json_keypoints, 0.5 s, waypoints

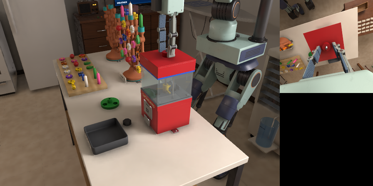R 543 178 304, 1 1 -100, 17 99 1, 50. Base. Camera 1033 771 578, -46 -73 -51, -84 55 -3
{"arm": {"points": [542.6, 176.5, 423.9, 537.5, 143.3, 303.6, 549.0, 211.9, 304.2]}, "base": [0.0, 0.0, 0.000]}

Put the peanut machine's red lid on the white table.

{"arm": {"points": [542.5, 176.6, 419.9, 537.5, 143.3, 299.6, 549.0, 211.9, 300.2]}, "base": [-0.2, 0.0, 0.000]}
